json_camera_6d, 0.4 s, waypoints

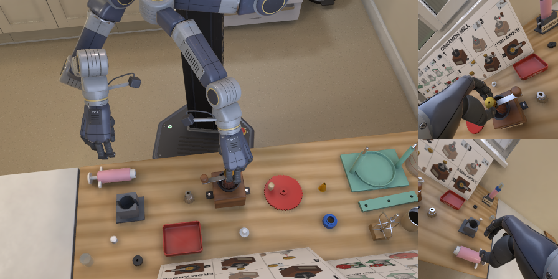R -270 17 1081, 2 52 85, -3 85 -52, 32, tips 15 23 124, 23 70 125, 6 70 125, -10 40 66, -21 39 60. L 55 88 1095, 2 51 86, -27 -82 50, 20, tips 16 -31 124, 24 -66 125, 7 -66 124, -10 -42 56, -22 -42 51. Base. Camera 1929, -2 -52 -85
{"right": {"position": [-0.270, 0.017, 1.081], "rotation": [0.999, 0.014, -0.029, -0.027, 0.854, -0.519], "gripper": 0.032, "thumb": [0.015, 0.023, 0.124], "index": [0.023, 0.070, 0.125], "middle": [0.006, 0.070, 0.125], "ring": [-0.010, 0.040, 0.066], "little": [-0.021, 0.039, 0.060]}, "left": {"position": [0.055, 0.088, 1.095], "rotation": [-0.961, 0.243, -0.129, -0.275, -0.822, 0.499], "gripper": 0.020, "thumb": [0.016, -0.031, 0.124], "index": [0.024, -0.066, 0.125], "middle": [0.007, -0.066, 0.124], "ring": [-0.010, -0.042, 0.056], "little": [-0.022, -0.042, 0.051]}, "base": [0.000, 0.000, 0.000]}

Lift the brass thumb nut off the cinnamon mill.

{"right": {"position": [-0.270, 0.018, 1.081], "rotation": [0.999, 0.015, -0.028, -0.027, 0.854, -0.520], "gripper": 0.032, "thumb": [0.015, 0.023, 0.124], "index": [0.023, 0.070, 0.125], "middle": [0.006, 0.070, 0.125], "ring": [-0.010, 0.041, 0.066], "little": [-0.021, 0.039, 0.060]}, "left": {"position": [0.055, 0.089, 1.094], "rotation": [-0.713, 0.606, -0.354, -0.701, -0.603, 0.381], "gripper": 0.005, "thumb": [0.017, -0.039, 0.122], "index": [0.023, -0.061, 0.124], "middle": [0.006, -0.061, 0.123], "ring": [-0.011, -0.043, 0.055], "little": [-0.021, -0.041, 0.051]}, "base": [0.000, 0.000, 0.000]}
